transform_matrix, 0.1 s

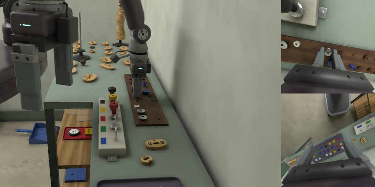R 353 -215 264, 0 0 -100, 0 100 0, 94. L 376 371 29, -1 0 -100, -33 94 0, 27. Base. Camera 572 -602 442, -17 91 -39, 98 20 5
right matrix: -1.000 0.000 -0.002 0.353 0.000 1.000 0.000 -0.215 0.002 0.000 -1.000 0.264; gripper: 0.094
left matrix: -0.943 -0.331 -0.008 0.376 -0.331 0.944 -0.003 0.371 0.008 0.000 -1.000 0.029; gripper: 0.027
base: 0.000 0.000 0.000

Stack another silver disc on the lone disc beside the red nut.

right matrix: -1.000 0.000 -0.003 0.353 0.000 1.000 0.001 -0.215 0.003 0.001 -1.000 0.264
left matrix: -0.944 -0.331 -0.006 0.376 -0.331 0.944 -0.001 0.360 0.006 0.000 -1.000 0.054; gripper: 0.024
